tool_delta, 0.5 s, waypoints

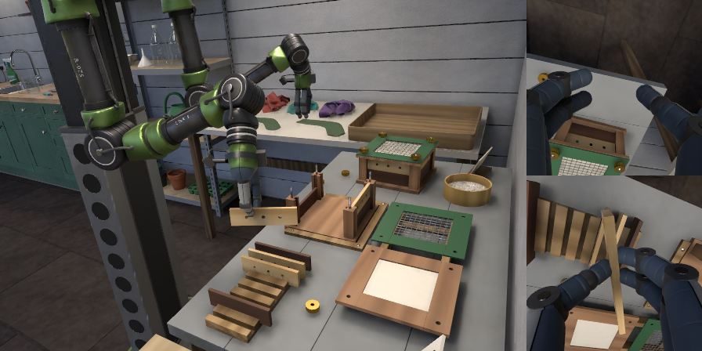R -67 390 719, 1 100 9, 12 -9 99, 1, tips 0 -9 144, 12 9 146, -12 9 147. L 114 361 1343, 0 100 0, 38 0 92, 41, tips 0 30 145, 12 -29 146, -12 -29 146. Base. Camera 565, -4 40 91, 99 10 0

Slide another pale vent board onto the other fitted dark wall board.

R444649490498507424499t500528482i500476487m500475487 L500500500t500500500i500500500m500500500 B500500500
